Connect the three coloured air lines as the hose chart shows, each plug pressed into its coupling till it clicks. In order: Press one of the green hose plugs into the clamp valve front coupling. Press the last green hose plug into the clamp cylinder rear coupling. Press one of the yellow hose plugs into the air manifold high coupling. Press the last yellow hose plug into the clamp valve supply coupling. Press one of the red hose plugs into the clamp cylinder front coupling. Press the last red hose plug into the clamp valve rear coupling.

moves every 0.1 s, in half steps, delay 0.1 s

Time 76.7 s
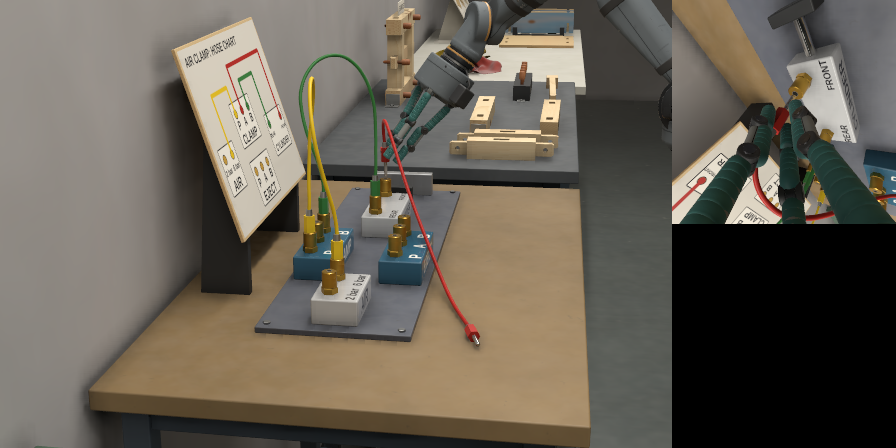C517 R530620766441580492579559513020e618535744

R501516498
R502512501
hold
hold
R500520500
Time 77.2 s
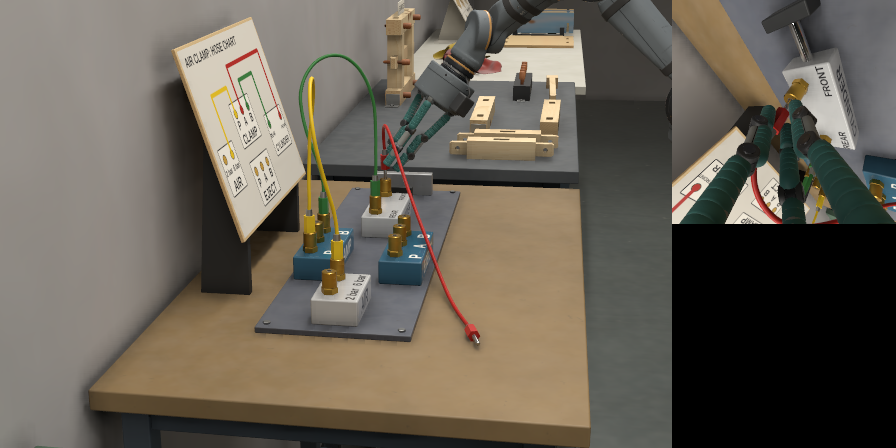C517 R530623765441580492579560513020e618536745

R500538500
R500548500
R500548500
R498542499
R498528499
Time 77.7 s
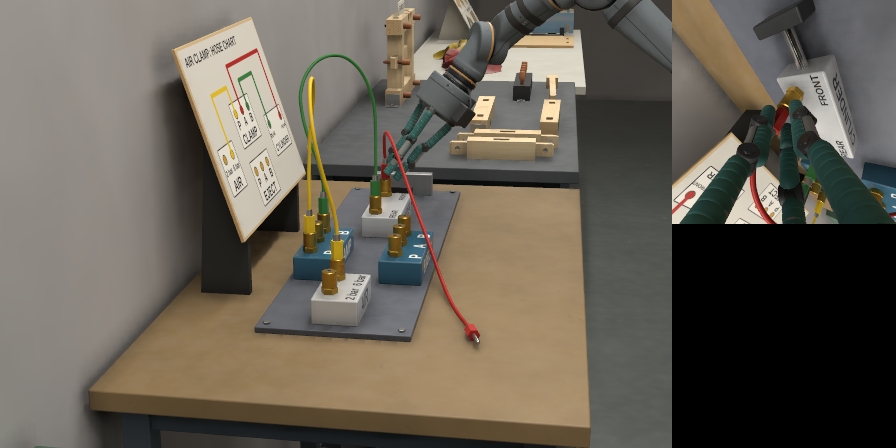C517 R530628766439579492578562512020e619541747

R498514499e496506498
R498500499e502502496
R500496500e499500497
Re498498499
hold
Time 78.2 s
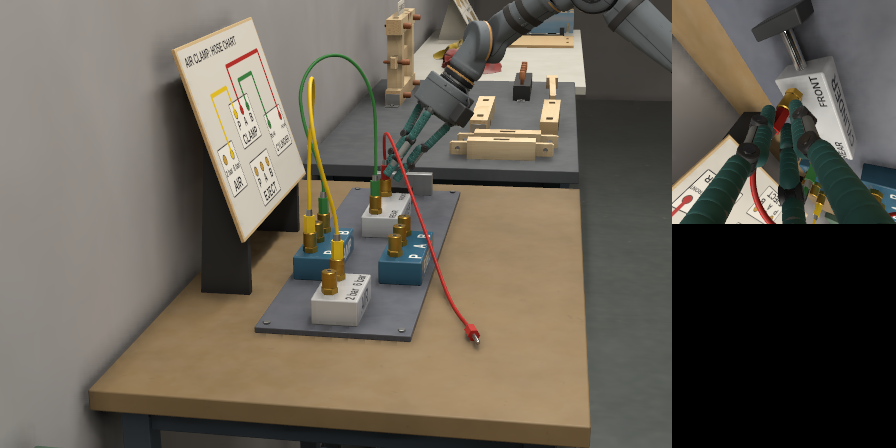C517 R530628766441580492579559513020e620542747

hold
hold
hold
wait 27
R500498500
R500500500500500500516e504508502
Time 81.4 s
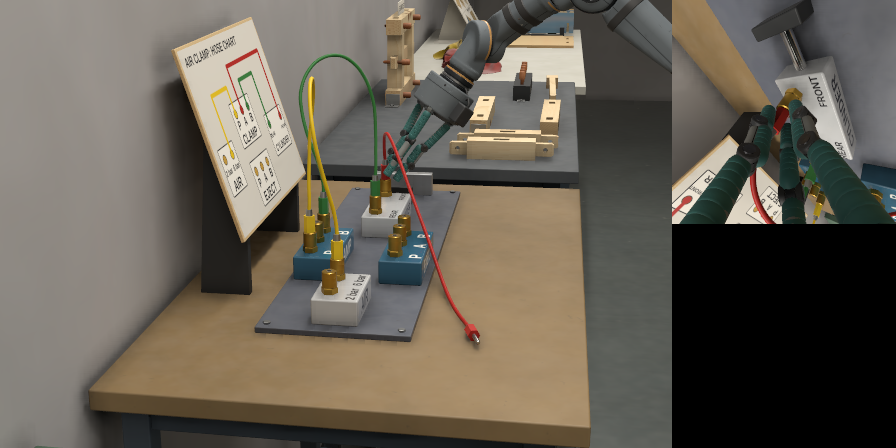C517 R530628766441581492580559513020e620541747

hold
hold
hold
R504498497
R519478494
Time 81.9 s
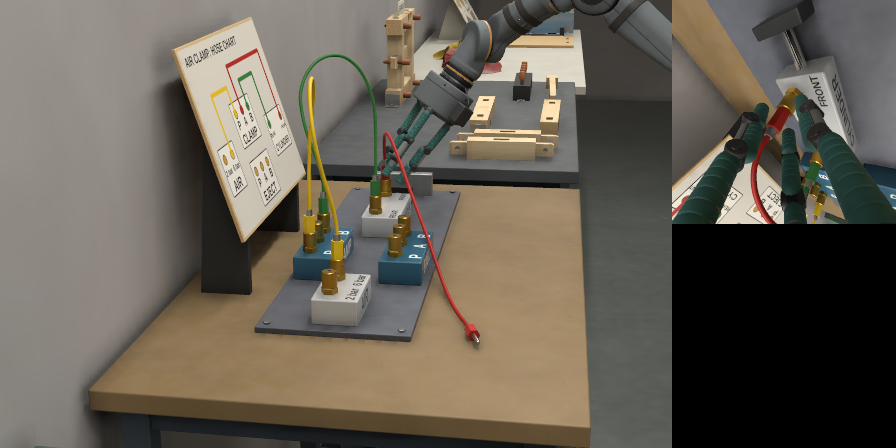C517 R530628765441581492580559513036e620542747

R535456484e546472485
R548446457496504498500
R549446428489508495500
R541458400477516488500
R535472381463524479500
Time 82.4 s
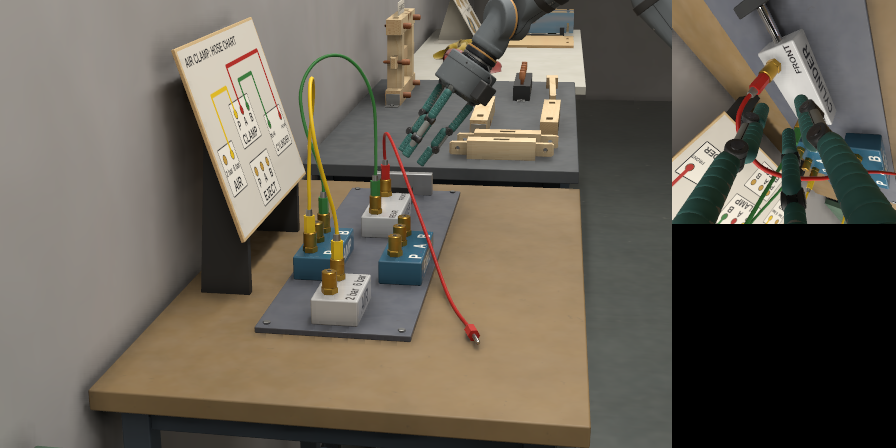C517 R541615751443582490582557502036e633531738

R529482371457528474500
R525490369459530471500
R520496365460532469500
R516500365458534468500
R513506366461534467500
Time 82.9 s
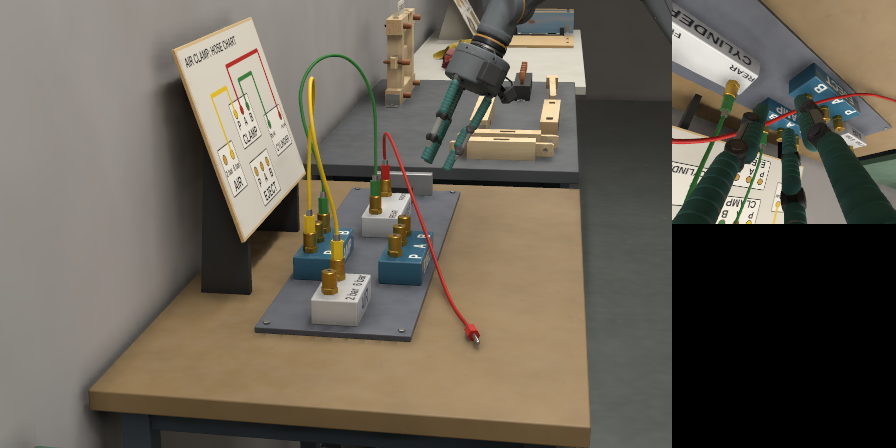C517 R548612716459587472587528459036e631525727

R511508367462534465500
R509512366464532464500
R507516365465532462500
R506518367467534459500
R503520369469534460500
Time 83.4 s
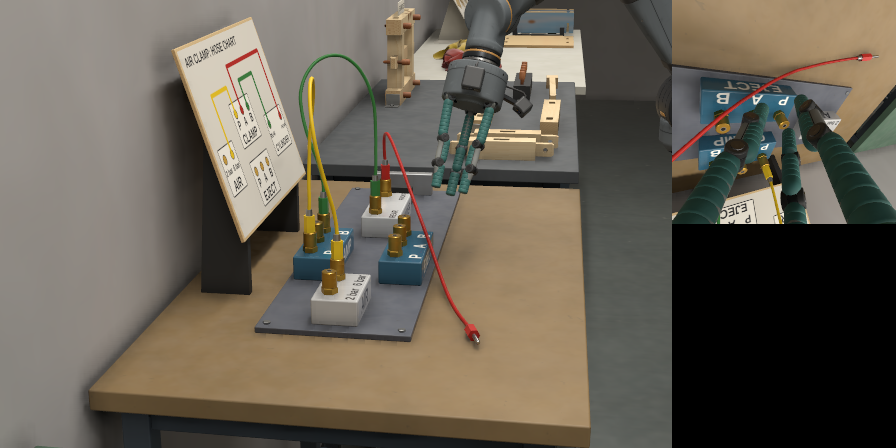C517 R551615680478586454570481431036e620526715

R502526371471532459500
R501530373472532457500
R498536374473532455500
R499542377475532456500
R498548387479528458500
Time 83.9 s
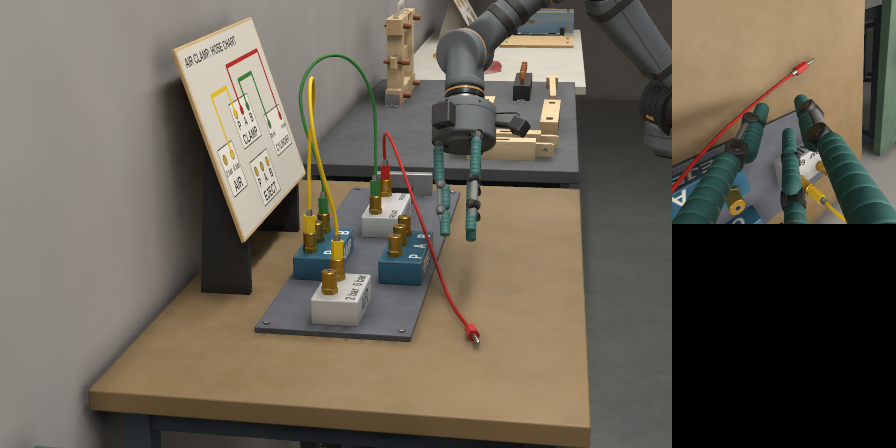C517 R551624645497578438531441425036e602534701

R497554403483524462500
R496556427487518473500
R497550452492512485500e470544476
R500530478496506494500
hold
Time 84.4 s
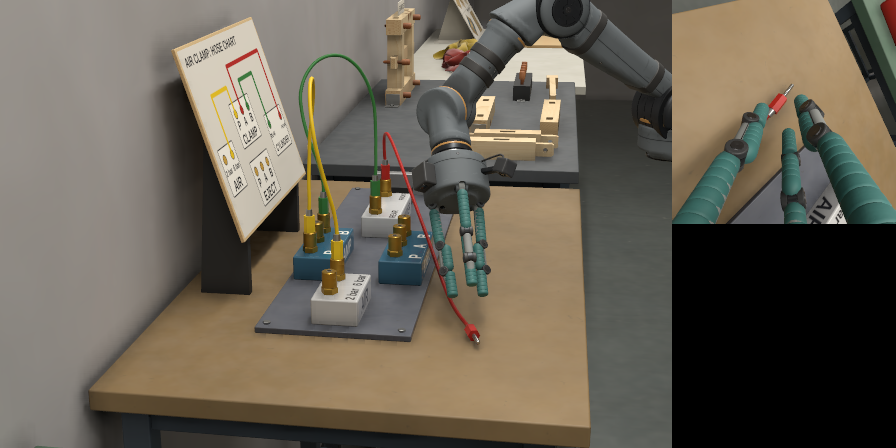C517 R551637627506571430504430429036e590546692

hold
hold
hold
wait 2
R499502502
hold
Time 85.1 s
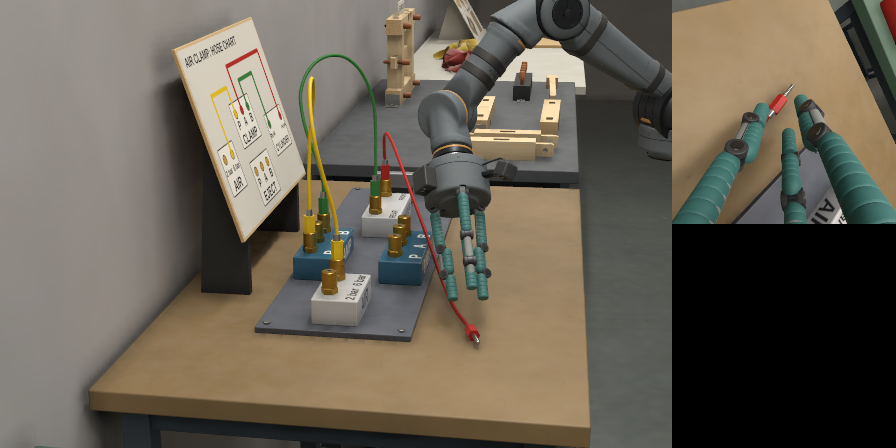C517 R551637627505571430505430429036e590546692

hold
hold
R503518481485500499500
R503536463472502497500
R500542460471502499500
R499536466476502499500
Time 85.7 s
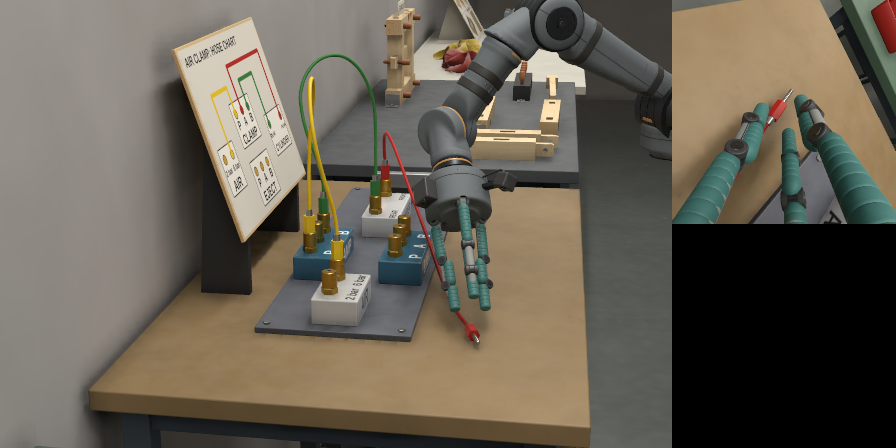C517 R551642622505562422503422438036e585555692

R503526477485502499500
R502518487495502502464
R501512494
R500514496
hold
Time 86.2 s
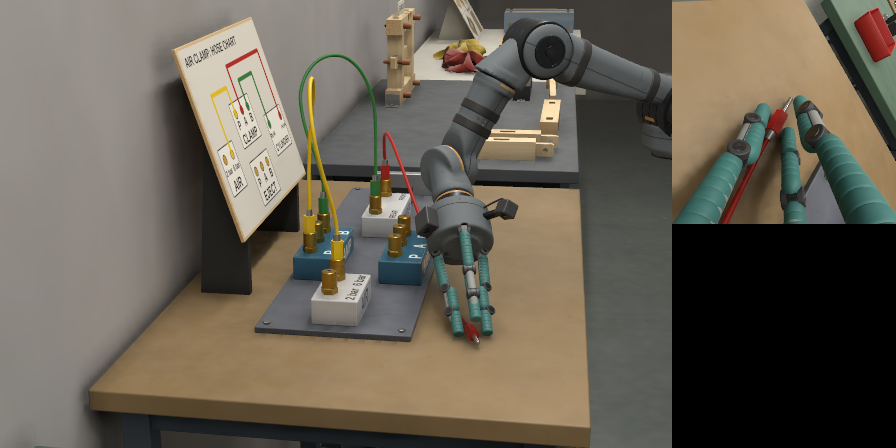C517 R552647619504555416503416445026e583561691

hold
hold
hold
hold
hold
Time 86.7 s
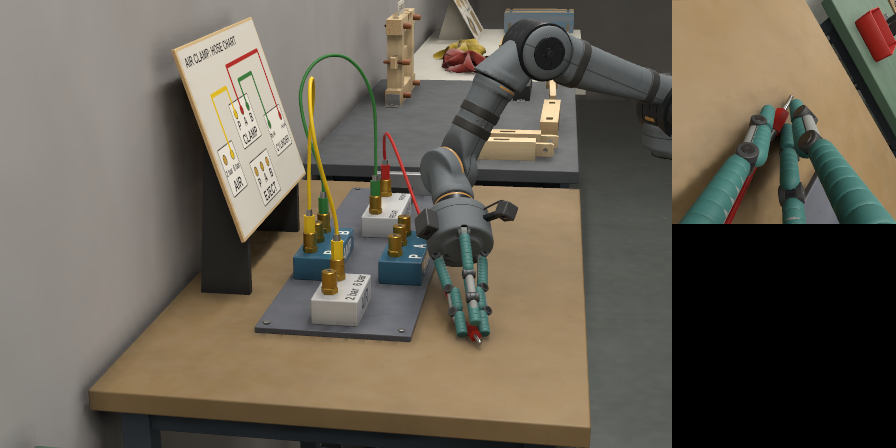C517 R552648618504555416503416445021e583561691

hold
hold
hold
hold
hold
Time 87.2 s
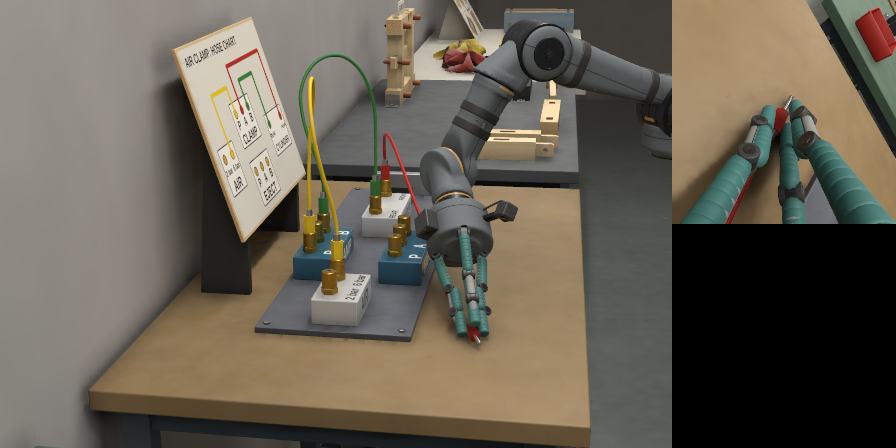C517 R551648618504555416503416445020e583561691

hold
hold
R498474504
R497440510504498504500
R494418521512494517500
R488414532519490530500
